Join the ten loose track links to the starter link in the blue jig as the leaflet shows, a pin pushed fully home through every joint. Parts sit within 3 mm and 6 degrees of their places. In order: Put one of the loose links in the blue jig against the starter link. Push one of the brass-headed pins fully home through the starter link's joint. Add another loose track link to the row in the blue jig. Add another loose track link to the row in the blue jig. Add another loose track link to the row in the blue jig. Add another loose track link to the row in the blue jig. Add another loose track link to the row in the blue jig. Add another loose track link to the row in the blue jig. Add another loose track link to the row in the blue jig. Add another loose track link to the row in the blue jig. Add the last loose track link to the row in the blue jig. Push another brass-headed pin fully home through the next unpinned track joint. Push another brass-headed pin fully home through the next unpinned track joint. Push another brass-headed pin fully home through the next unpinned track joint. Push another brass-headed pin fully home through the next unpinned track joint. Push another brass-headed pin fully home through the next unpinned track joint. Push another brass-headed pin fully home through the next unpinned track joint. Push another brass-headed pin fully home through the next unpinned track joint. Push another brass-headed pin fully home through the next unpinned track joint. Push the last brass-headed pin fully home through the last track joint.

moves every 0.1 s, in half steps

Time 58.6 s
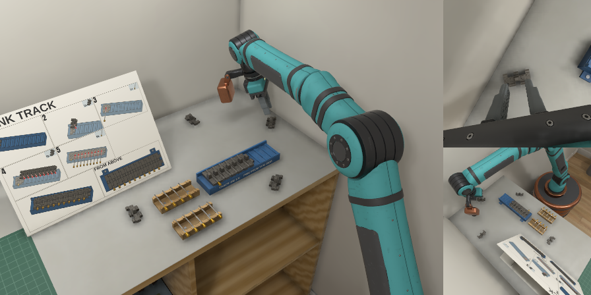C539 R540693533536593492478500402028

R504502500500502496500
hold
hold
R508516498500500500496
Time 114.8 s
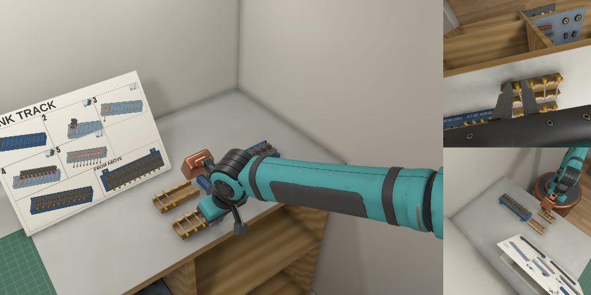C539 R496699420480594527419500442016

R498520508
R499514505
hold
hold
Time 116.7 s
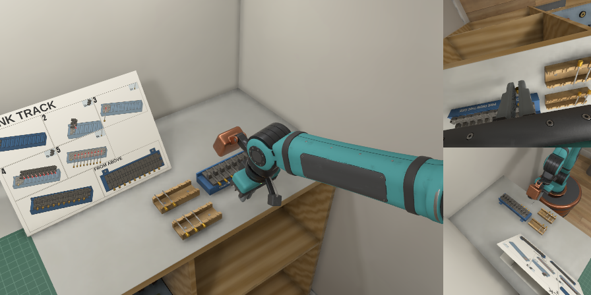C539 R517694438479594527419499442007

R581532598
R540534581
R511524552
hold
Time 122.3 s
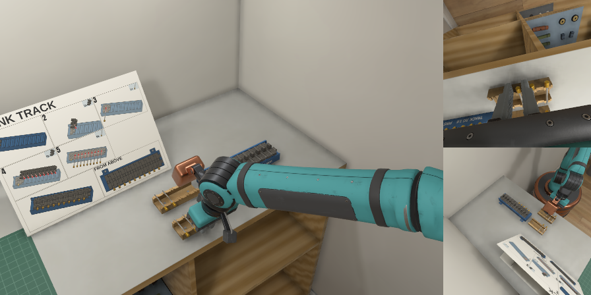C539 R490702417481594528418500442016

R500502500
hold
R502498499501500502484
hold
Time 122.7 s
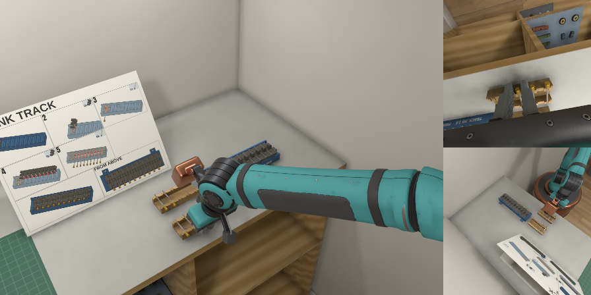C539 R490702418480594528418500442007

hold
hold
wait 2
R507466503
R519438512
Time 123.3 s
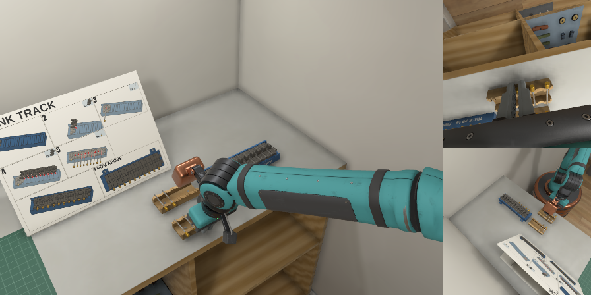C539 R490702418480594528418500442007

R554426535
R593436560
R625464583
R639484593
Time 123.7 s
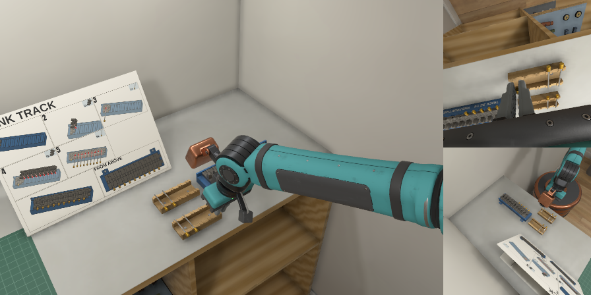C539 R501692425479594528419499442007

R642504598
R641516601
R632526605
R616532605
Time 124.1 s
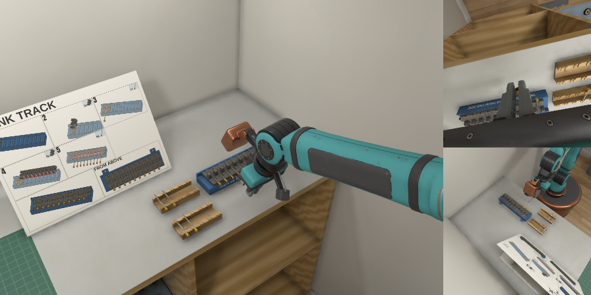C539 R522693441479594527419499442007

R577538596
R540540577
R511532549
hold
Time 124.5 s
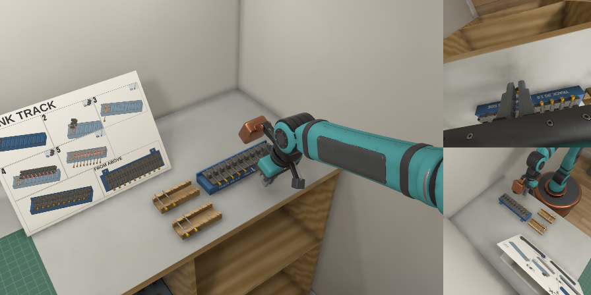C539 R532699455480594528418499442007

hold
hold
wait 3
R500498500
hold
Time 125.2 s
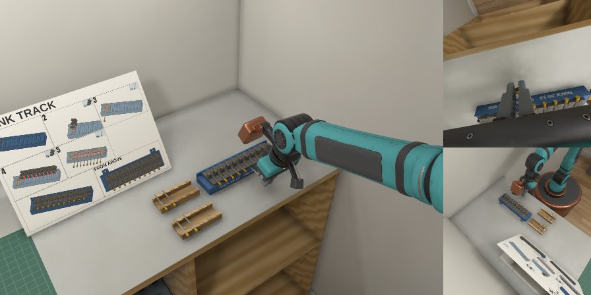C539 R531700456480594528418500442007

hold
R498498501
R496498505
R494498509
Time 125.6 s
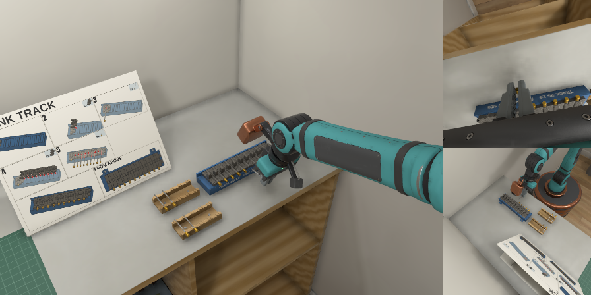C539 R531700456480594528418500442007

R491498512
R486498520
R480498529
R475498536
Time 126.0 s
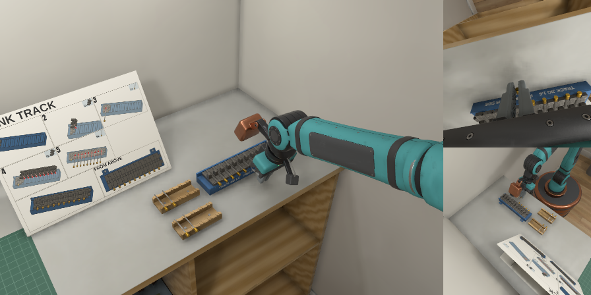C539 R528701460480594528418500442007

R471496541
R471496541
R474496537
R478496532
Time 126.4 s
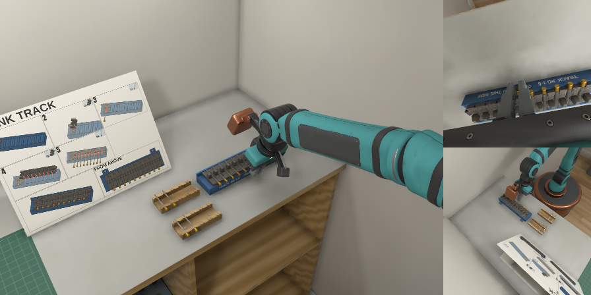C539 R524700466480594528418500442007

R484498524
R491496515
hold
hold
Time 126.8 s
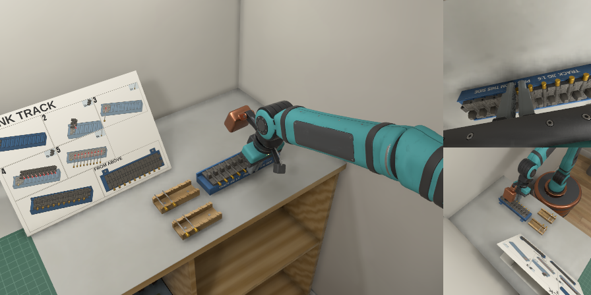C539 R522700468480594527418500442007

hold
R498498501501500502510
R498498501501500502506
hold
hold
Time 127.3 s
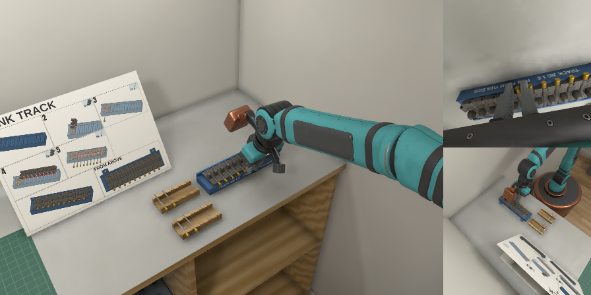C539 R522700469480594528418499442013

R503484493
R507458481
R489436460502500499503
R458424434
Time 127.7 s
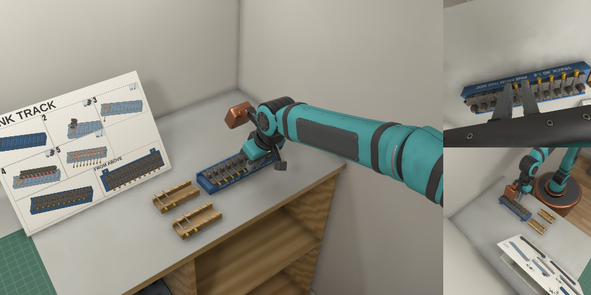C539 R522694466480594528418500442016

R418434416
R388452409
R372468409
R363480410
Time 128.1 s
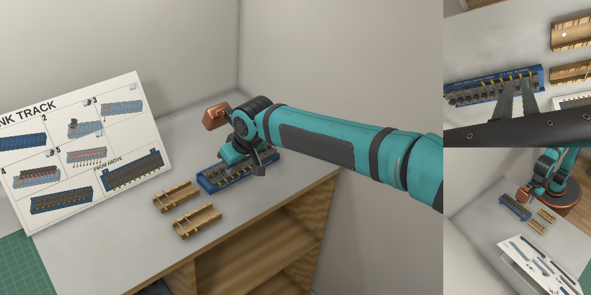C539 R505687452481594529418501442016

R360490412
R358498413498498501500
R361512418
R364528426
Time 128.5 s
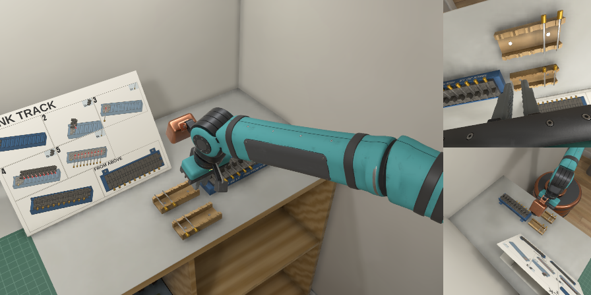C539 R483687439481594528419501442016

R386544443
R420554465
R456548485
R481532495
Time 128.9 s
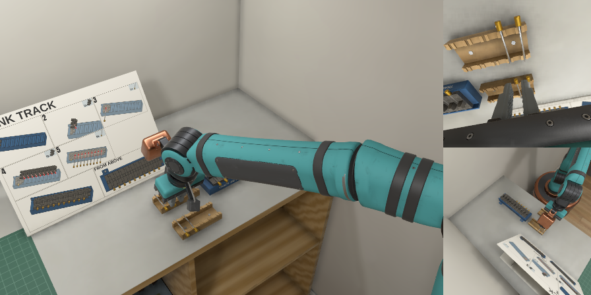C539 R470695433481594528419501442016

hold
hold
hold
hold
R504510507
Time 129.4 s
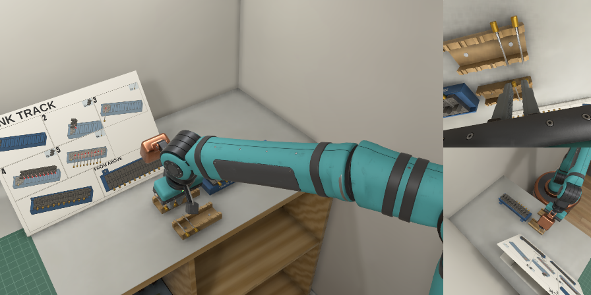C539 R470696433480594528419500442016

R507522512500502500500
R507530515
R503528512
R500520507
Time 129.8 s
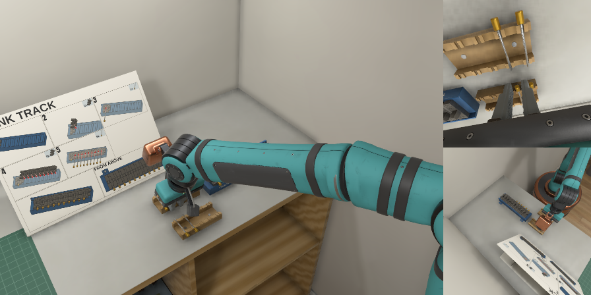C539 R470701435481594528418500442016

R498512504
hold
R502500499
hold
